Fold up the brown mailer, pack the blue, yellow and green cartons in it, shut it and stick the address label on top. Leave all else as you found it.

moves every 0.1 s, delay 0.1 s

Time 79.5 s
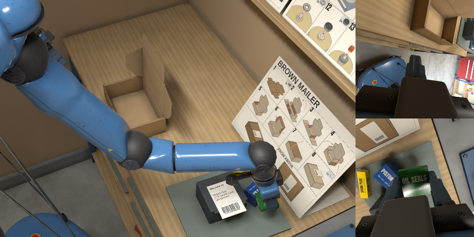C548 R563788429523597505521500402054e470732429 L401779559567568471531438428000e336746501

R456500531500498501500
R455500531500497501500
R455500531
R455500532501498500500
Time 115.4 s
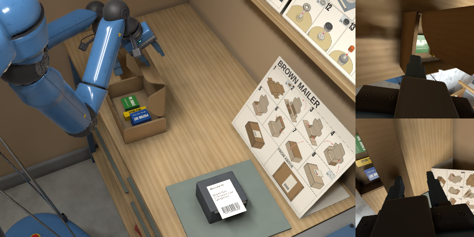C548 R482749535544588518582453533046e432740462 L448790559529588461528454416000e372731529

hold
R500500500
R500500499 L500499500
hold
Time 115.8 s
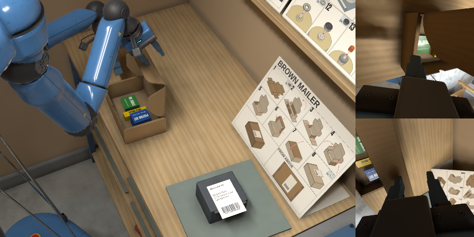C548 R482749535544588518582453533046e432740462 L448790560529587461528454416000e372731529

L500500500
R499501500 L500505499
R499503500 L501510497
R499504499 L501511496
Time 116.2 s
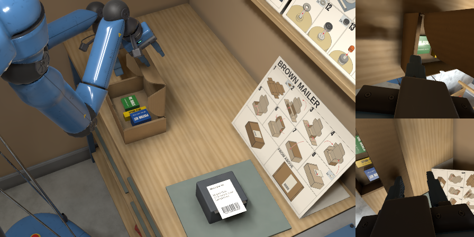C548 R482749535544588518582453533046e432740461 L448791560529588461528454416000e372731529

R499503499 L501510497500501500500
R498503499 L500510499
R498504499 L499510501
R492506497 L498507501
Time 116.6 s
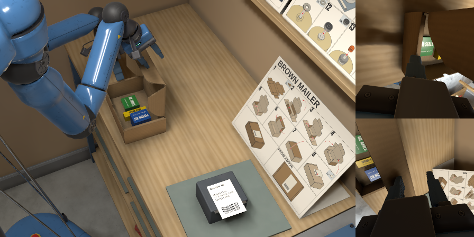C548 R481751535544588518582453533046e431740460 L449796559529587461527453416000e373730529

R482510493 L498506500
R477514491
R476515491
R478517491
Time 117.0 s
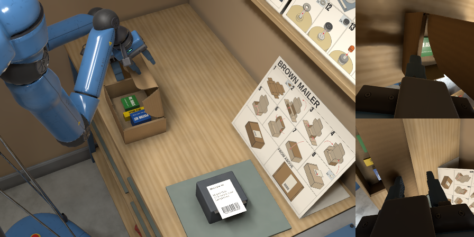C548 R473756531544588518582453533046e428742455 L449796559529587461527453416000e373730530

R479520492
R481522493
R482524493
R484525494
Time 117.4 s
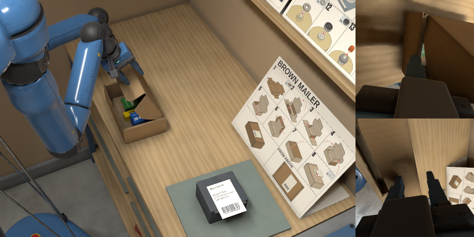C548 R464764527544588518582453533046e424745447 L449796559529587460527453416000e373730530

R486527495
R488529496
R491531497
R493531498
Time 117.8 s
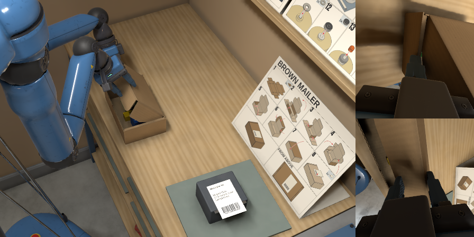C548 R458775525544588518582453533047e421746440 L449796559530587461527453416000e373730530

R494531498
R495531498
R495531498
R497522499
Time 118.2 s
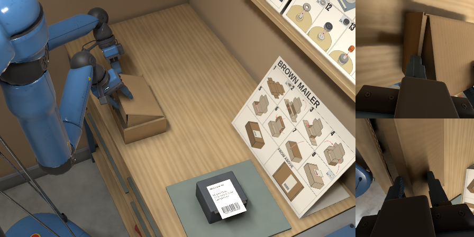C548 R455788524544588518582453533047e420746435 L448796559530587461527453416000e373730530

R500510500
hold
hold
R502500501496500508500
R502498501493500516500
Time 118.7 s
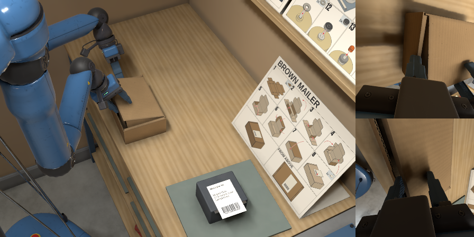C548 R454792523543589518582454533047e421746435 L448796559530587461527453416000e373730530

R500497501492500519500
R496498499493500518500
R491500497494500515500
R487502495495500512500
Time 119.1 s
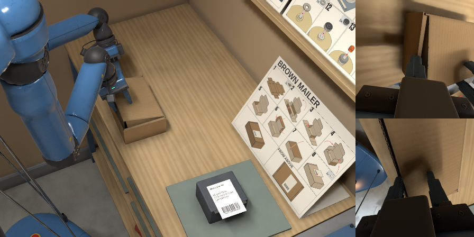C548 R453791523521597509590477537047e423746441 L448796559529587461527453416000e373730530

R488505496497500508500
R492509498498500504500
R496512499
R498512500 L499503500
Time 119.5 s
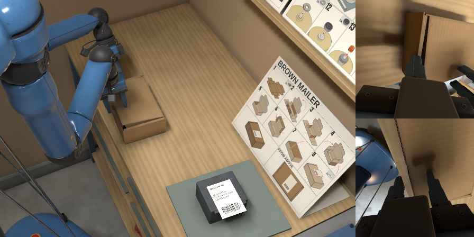C548 R448793521509600504592490538046e423745442 L448796559529587461527453416000e373730530

R499510500 L499493501
R500508500 L499484501
R500505500 L500486501
L500495500
